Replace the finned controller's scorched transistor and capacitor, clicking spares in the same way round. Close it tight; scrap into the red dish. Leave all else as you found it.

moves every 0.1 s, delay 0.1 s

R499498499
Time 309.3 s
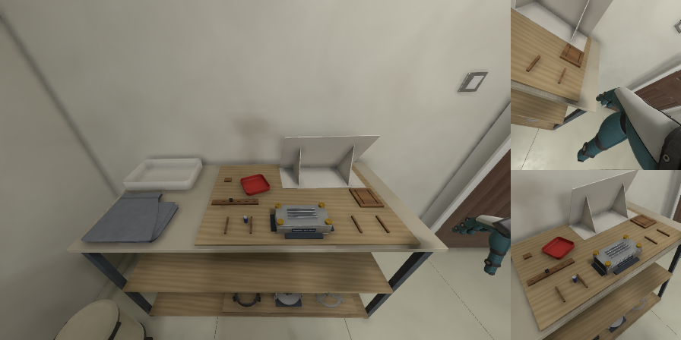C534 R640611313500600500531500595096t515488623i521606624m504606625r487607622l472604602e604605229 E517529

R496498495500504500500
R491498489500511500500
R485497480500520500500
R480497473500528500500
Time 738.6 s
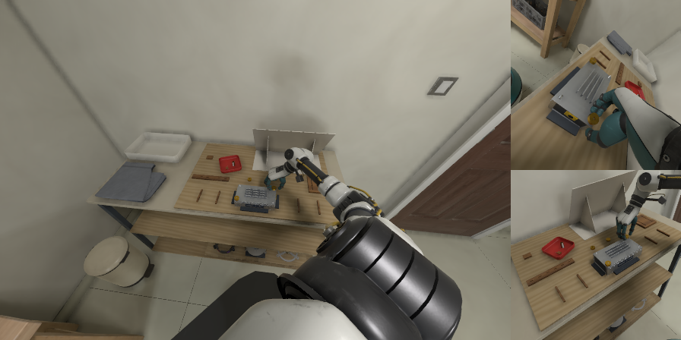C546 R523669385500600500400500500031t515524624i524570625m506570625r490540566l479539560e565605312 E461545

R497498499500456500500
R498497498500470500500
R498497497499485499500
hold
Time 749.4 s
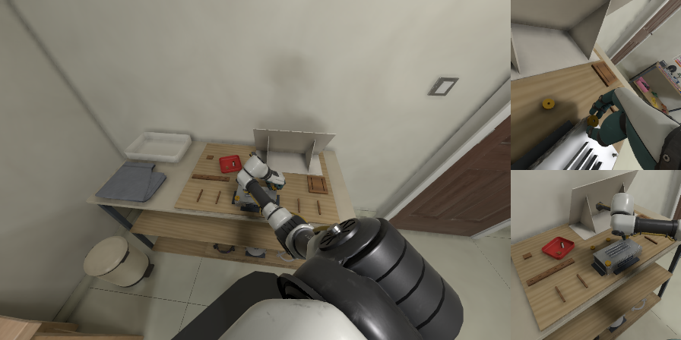C546 R522669385500600500593500537023t515527624i524565626m505566625r490543556l478542551e527624302 E461545

R500498498500440501500r500497504l501497504
R499498499500440501500t500499500r500499505l501499505
R499499499500440500500r500500504
R499498499501440501500t500501500r500500504l500500503
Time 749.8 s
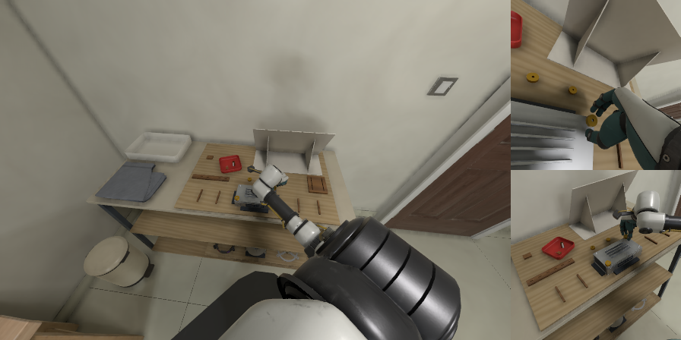C546 R522669385501600499537500593032t515523624i524570626m506570625r490540562l479539556e548627291 E461545

R498498499500442501500r500500502
R498497498500446501500r500500502l500500502
R498498499500450501500r500500502
R499498499500456502500
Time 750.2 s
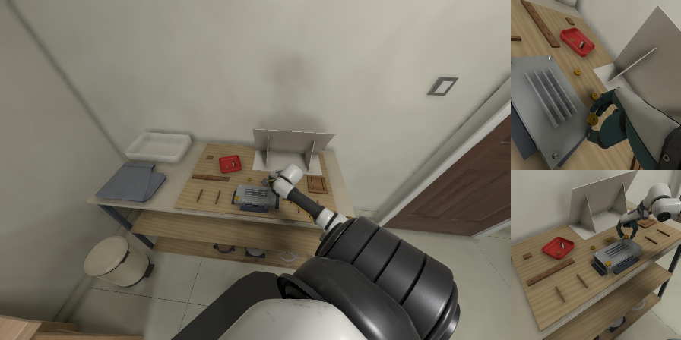C546 R522669385502600500462501593031t515524624i524570626m506570625r490541565l478539559e570617292 E461545

R499498500500459502500
R500498500500461501500
R499497500500461501500
R498497500500461501500
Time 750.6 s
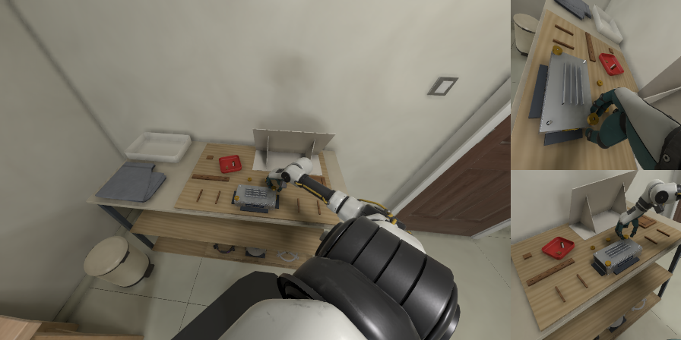C546 R522669385501600500419501558031t515524624i524570626m506570625r490540566l478539559e577606300 E461545

R498497500500460501500
R498498500500457500500
R499498500499453500500
R498498500499452500500
